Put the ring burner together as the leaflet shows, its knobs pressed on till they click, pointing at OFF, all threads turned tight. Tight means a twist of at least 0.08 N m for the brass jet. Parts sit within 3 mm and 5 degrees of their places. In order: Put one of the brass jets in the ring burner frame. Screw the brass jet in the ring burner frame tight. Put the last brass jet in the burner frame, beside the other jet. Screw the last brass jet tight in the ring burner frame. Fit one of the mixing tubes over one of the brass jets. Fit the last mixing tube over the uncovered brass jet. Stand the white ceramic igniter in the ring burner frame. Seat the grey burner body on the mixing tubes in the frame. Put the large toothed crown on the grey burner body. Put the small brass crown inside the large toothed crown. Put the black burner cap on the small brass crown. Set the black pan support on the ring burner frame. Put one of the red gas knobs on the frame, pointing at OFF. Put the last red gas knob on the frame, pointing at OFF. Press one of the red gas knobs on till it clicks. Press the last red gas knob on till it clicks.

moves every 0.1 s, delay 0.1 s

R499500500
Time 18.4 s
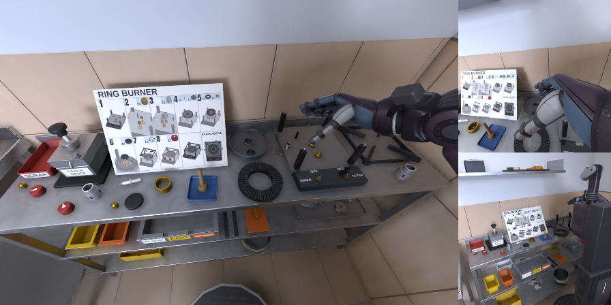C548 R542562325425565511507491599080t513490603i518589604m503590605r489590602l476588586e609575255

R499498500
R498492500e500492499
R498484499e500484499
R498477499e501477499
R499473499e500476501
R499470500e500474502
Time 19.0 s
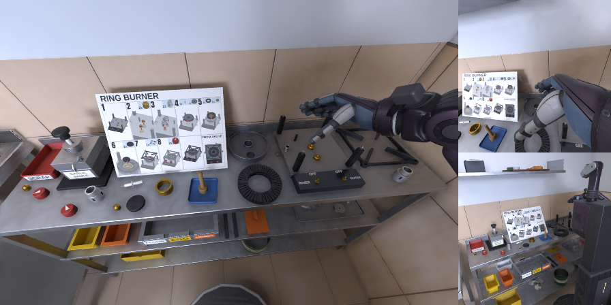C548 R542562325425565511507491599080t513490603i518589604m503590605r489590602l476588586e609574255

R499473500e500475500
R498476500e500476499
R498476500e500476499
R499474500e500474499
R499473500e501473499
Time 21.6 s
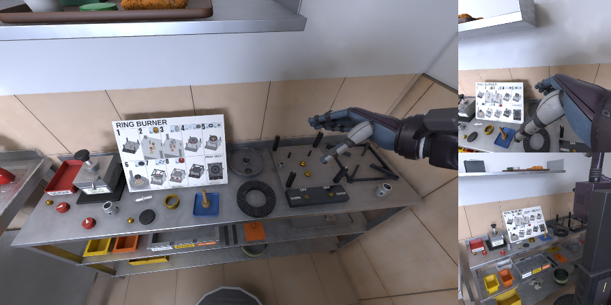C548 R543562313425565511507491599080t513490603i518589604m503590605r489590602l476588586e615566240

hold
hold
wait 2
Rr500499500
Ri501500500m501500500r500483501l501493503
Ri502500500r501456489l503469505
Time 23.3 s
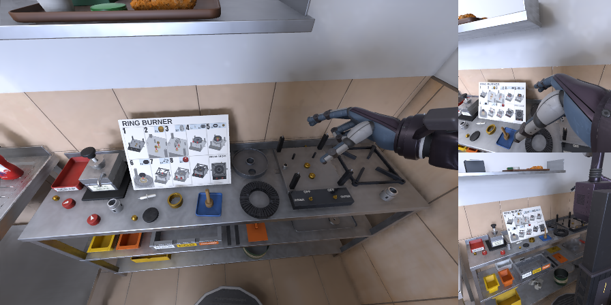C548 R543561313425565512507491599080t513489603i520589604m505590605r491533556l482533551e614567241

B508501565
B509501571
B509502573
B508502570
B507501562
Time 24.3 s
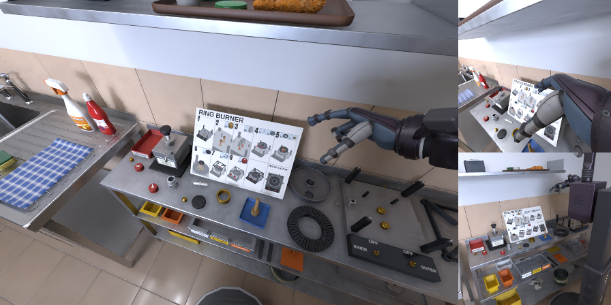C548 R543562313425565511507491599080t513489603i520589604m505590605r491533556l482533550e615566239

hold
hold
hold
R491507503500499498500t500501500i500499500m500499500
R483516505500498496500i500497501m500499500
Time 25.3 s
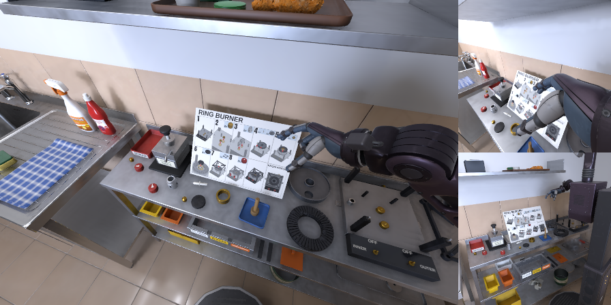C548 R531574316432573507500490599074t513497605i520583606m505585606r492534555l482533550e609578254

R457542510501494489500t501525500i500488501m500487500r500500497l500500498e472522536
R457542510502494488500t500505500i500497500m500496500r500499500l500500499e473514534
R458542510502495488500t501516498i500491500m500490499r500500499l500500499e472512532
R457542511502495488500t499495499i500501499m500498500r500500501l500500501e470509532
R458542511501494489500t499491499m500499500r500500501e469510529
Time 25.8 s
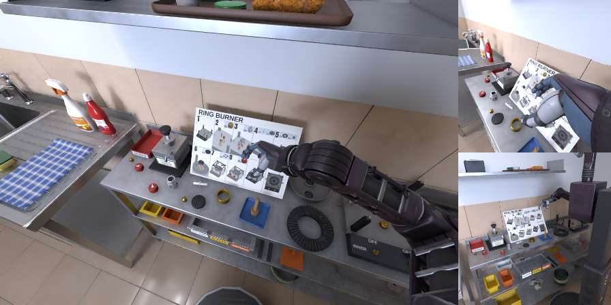C548 R510597322448585503487489599045t513515605i520572606m505573605r492534554l482533549e595588272

R457543510501494489500m500503500e464513527
R458543510501494489500t500495499i500499499m500500501r500500501
R457542510501494489500i500498500m500499500
R458542510501494489500t500503500i500496500m500496500
R457542510502494489500t501513499i500493500m500493499r500500499
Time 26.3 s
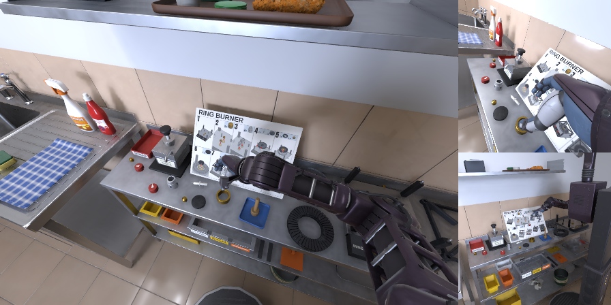C548 R491617327464593500475491596054t513506604i520573605m505573605r492534555l482533550e578595285

R458542510502494489500t500504500i500496500m500496500r500501500
R457542510502494489500t501517498i500492500m500492499r500500499
R458543510501494488500t499499500i500498500m500498500r500500501
R457543510501494488500t500509499i500495499m500495499r500500499e449505509
R457543510501494489500t499497501i500499500m500500501r500500501e448503507
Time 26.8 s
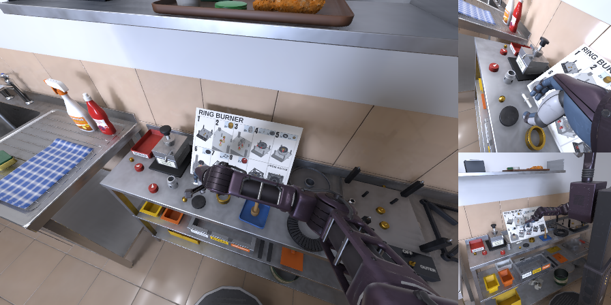C548 R472638332482598499464495593034t513518604i520565605m505565605r492534555l482533550e556602291

R457543510502494489500t500497500m500499500e445502503
R460542509502495490500t500497501e444501499
R468536507501496492500t500498500i500499500m500498500
R478530504501497495500
R489518502
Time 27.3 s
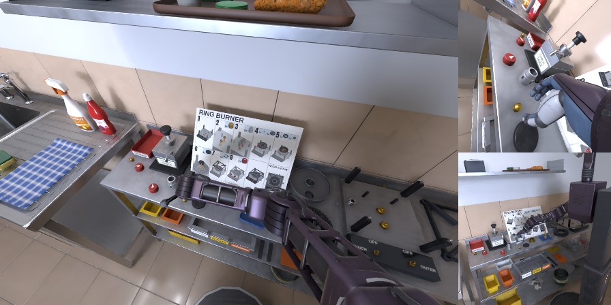C548 R455657337499600499456500590035t513516604i520563605m505563605r492534556l482533550e531602292

R497508500
R500501500
hold
hold
hold
hold
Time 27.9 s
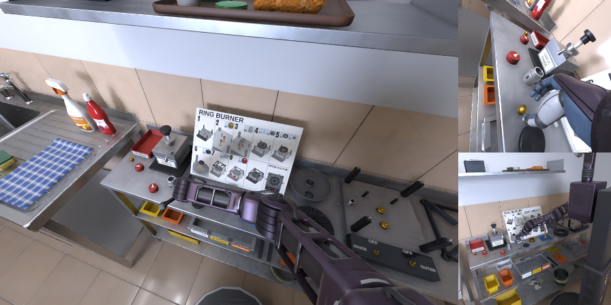C548 R454660337500600500455500589034t513516604i520563605m505562605r492534556l482533550e526603291

hold
hold
R500500499
R501500499
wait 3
R500509500
R500518500500500499500
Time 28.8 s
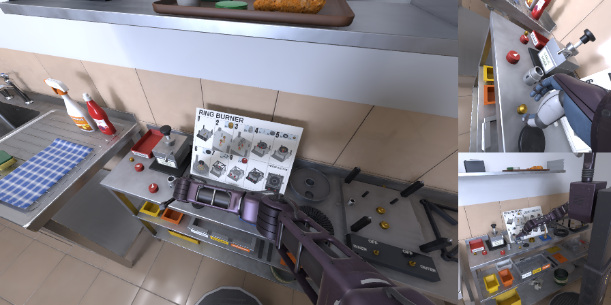C548 R454660337500600500455500589034t513516604i520563605m505562605r492534556l482533550e526603291

R500523500
R500520500
R501513500
R500505499500500500500
hold
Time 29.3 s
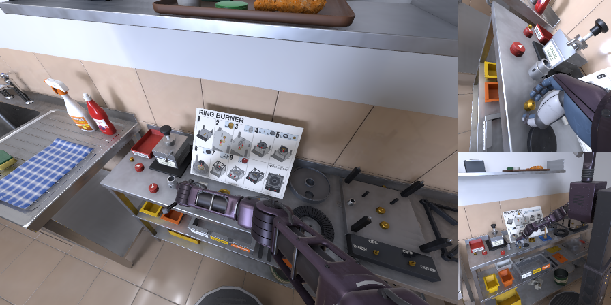C548 R454669338501600500455500589034t513516604i520563605m505562605r492534556l482533550e523605288

Rt500504500i500495500m500495500
hold
Rt500504500i500495500m500495500
R500500500t500504500i500495500m500495500
Ri500495500m500495500
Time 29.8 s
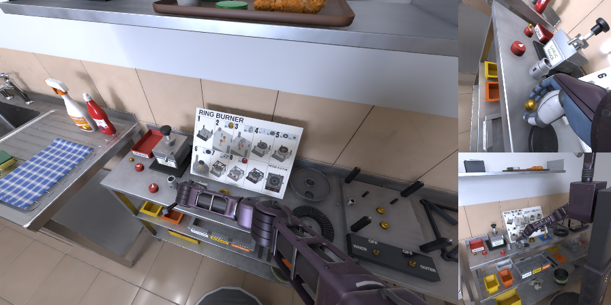C548 R454669338501600500455500589026t513519604i520558605m505558605r492534556l482533550e523605288

Rt500504500i500495500m500495500
Rt500504500i500495500m500495500
Rt500504500i500495500m500495500
Rt500504500i500495500m500495500
Rt500499500i500500499m500495500
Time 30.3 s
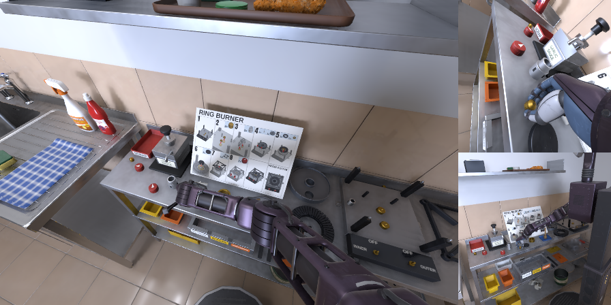C548 R454669338501600500455500589015t513524604i520552606m505550605r492534556l482533550e523605288

Rt500504499i500498499m500498499r500500499
Rt501511497i499495498m500497498r500500498l500500499
Rt501515495i499494498m500496497r500500497l501500498
Rt501511497i499495499m500497498
Ri499494499m499495498r500500498l501500498
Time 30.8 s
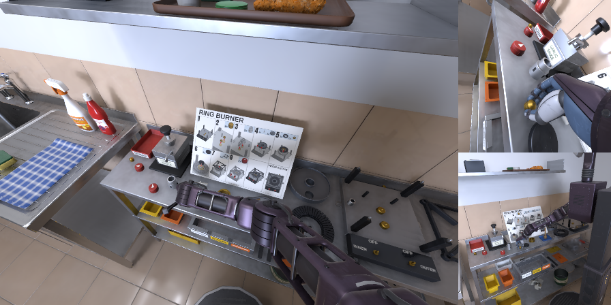C548 R454669338501600500455501589012t513525604i520550605m506549605r492534554l482533549e523605288

Rr500500498l500500498
Ri499494498r500500498
hold
Rt501511497i499493498r500500498l500501498
Rr500500498
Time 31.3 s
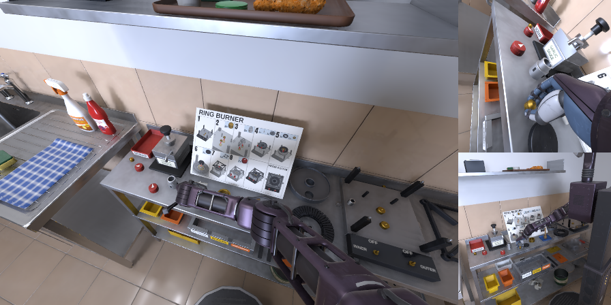C548 R454669338501600500455500589012t513525604i520550606m505548605r492534551l482533546e523605288

R500492499t501512497i499493498r500500498
R502478499r500501498l500501498
R510464499500498500500
R523456498500495500500t502513496i498493497m500495497e541487517
R534454496500493500500t502514496i498492497m500494497r500501499e551484517
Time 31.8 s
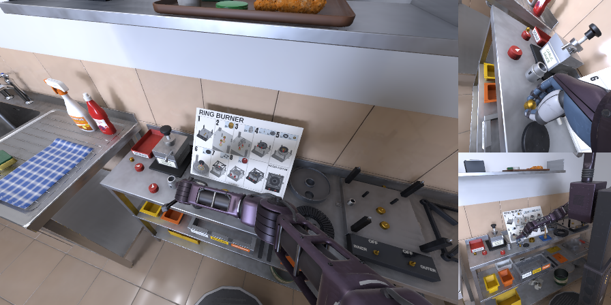C548 R456662338501600500455500589011t512525604i520550606m505548605r492534548l482535543e527604290

R540454495500492500500e554481515
R543456494499491500500
R545458494499491500500r499501499
R549463494499491500500
R552470493500490500500
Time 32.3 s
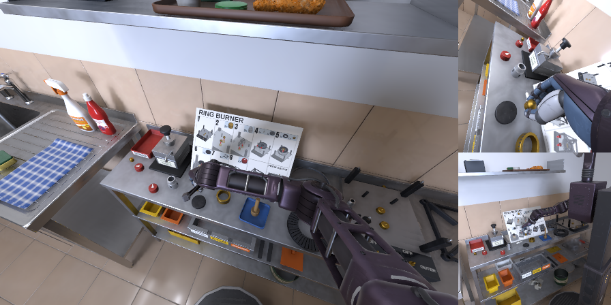C548 R474641336500600500444500583011t513525604i520550606m505548605r492535547l482535543e552596296

R556479493500490500500
R559487493500490500500e559478484
R561494493499491499500e558479478
R561497493499491499500
R561499492499491500500
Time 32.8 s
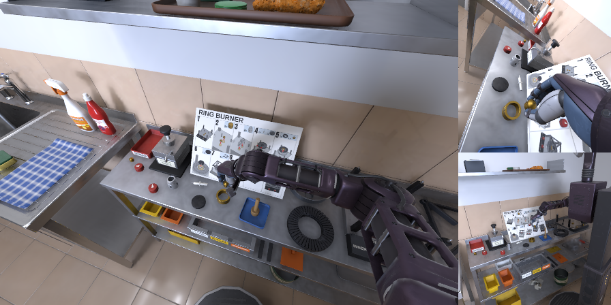C548 R500632333500600500432500573011t513525604i520550606m505548605r491536547l482535543e578586290

R560500492500491500500
R560502492500491500500
R560504493500491500500
R559507493500491500500
R559511493500491499500
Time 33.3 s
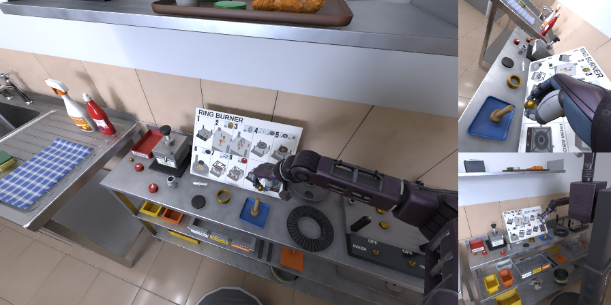C548 R528633329500600500422500562011t513525604i520550606m505548605r491536547l482535543e599578274

R558515493499491499500
R555518493499492500500
R547517494500493500500
R536513495500494500500
R523508497500495499500
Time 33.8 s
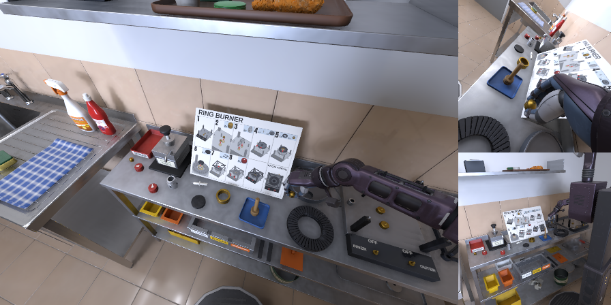C548 R555639326500600500414500551011t513525604i520550606m505548605r491536547l482535543e607574262

R510504498
hold
hold
hold
hold
hold
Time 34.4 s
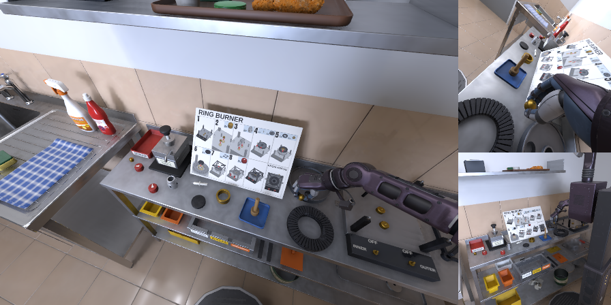C548 R561642325500600500412500548011t513525604i520550606m505548605r491536547l482535543e608575260

R498499500
hold
hold
Rt501515495m500495498
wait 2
B500497500
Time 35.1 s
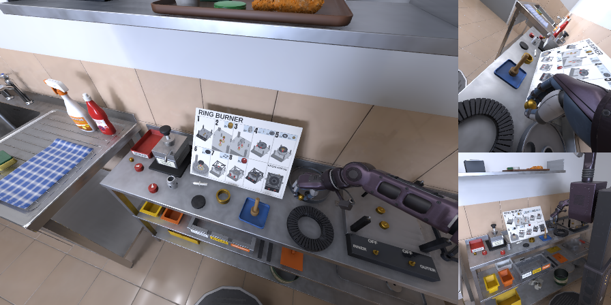C548 R561642325500600500412500548011t512525604i520550606m505548605r491536547l482535543e608575260

Rt501514496i499491497 B501488500
B503475500
B504462500
B505454500
B505450501
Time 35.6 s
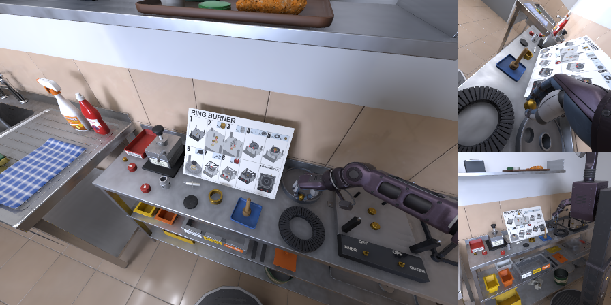C548 R562642325501600500412501548011t512526604i521550606m505548605r491536547l482535543e607575260

B505450501
Rt503514496 B505455501
B504465500
B503477500
B501489500
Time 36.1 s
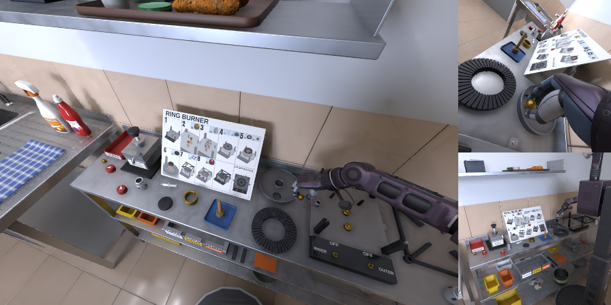C548 R560642325500600499412500548011t512525604i521550606m505548605r491536547l482535543e605575260

hold
hold
Ri497491496
R501500499
hold
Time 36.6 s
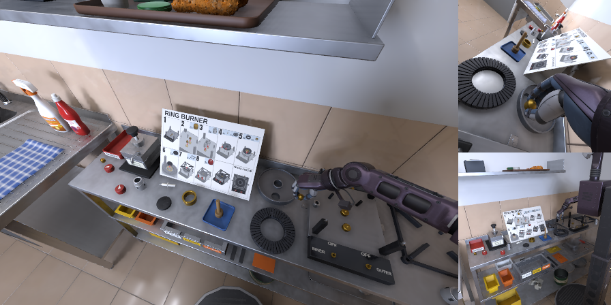C548 R561642325501600500412501548011t512525604i520550605m505548605r491536547l482535543e608575260

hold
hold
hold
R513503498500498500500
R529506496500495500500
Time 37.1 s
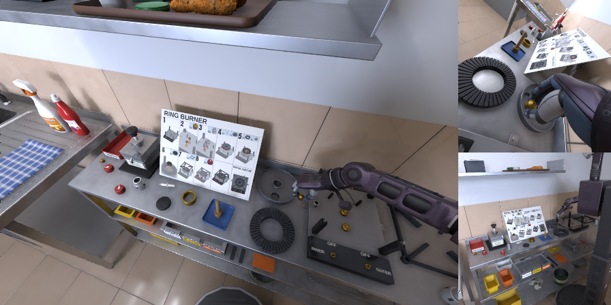C548 R561642325500600500412500547011t512525604i519550605m505548605r491536547l482535543e608575260

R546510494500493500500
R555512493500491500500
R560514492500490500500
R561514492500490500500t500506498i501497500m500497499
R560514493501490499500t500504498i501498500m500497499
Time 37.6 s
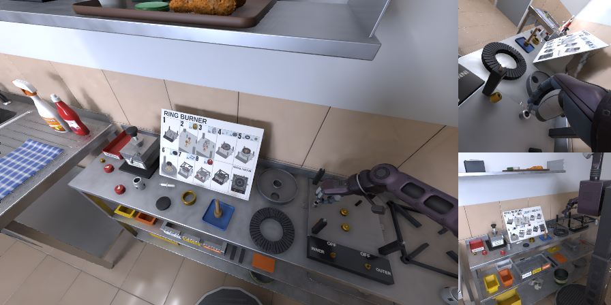C548 R582646322500600499407500537000t514535602i518544603m505544603r491536547l482535543e608576256

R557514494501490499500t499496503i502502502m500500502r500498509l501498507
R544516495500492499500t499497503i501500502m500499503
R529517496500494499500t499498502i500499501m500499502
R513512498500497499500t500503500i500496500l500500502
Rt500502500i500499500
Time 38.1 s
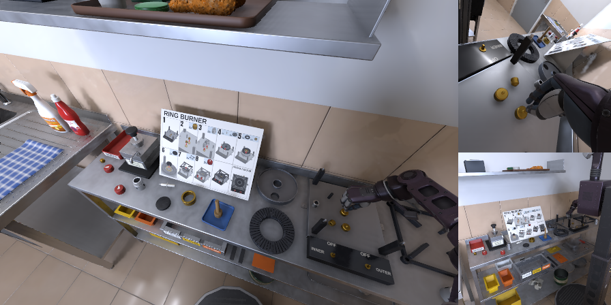C548 R606655319500600500403500524000t513533604i520544605m505542606r491534555l482533550e604582262

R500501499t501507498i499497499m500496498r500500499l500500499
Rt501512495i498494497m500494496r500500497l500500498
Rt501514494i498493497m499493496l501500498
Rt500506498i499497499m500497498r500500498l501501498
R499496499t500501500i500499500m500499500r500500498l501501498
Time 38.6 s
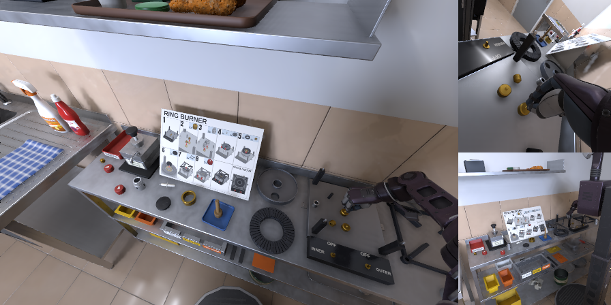C548 R607656319500600500403500523000t513536603i520542605m505540604r491534553l482533548e602583264

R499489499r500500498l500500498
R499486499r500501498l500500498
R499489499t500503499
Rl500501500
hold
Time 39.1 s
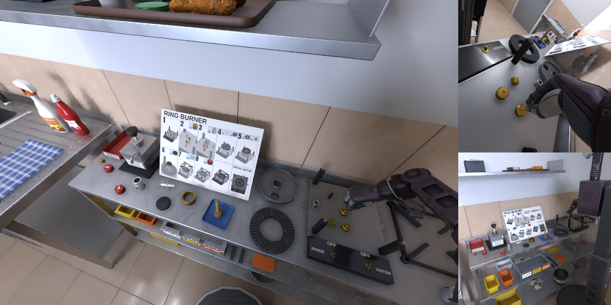C548 R607652319500600500403500523000t513535604i520542605m505541605r492535551l482533545e604581262

R498500500
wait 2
Rt500502499i499500500
Rt499493502i500510503m499495494
Rt499478503i499527503m499490481r500500502l501499501
Rt498462501i495539500m499492467r500499502l501499502
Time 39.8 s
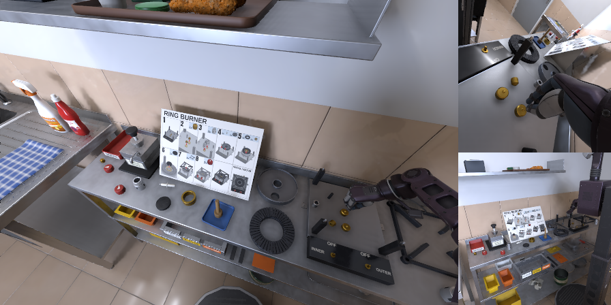C548 R607652319500600500403500523000t513531605i520548607m505538602r491535551l482534546e604581262

Rt500464498i495533497m501499468r500499504l500499503
Rt501474496i496520497m501505477r500499503l500499503
Ri496512496r500500502
Rr500500501
Rm500501499
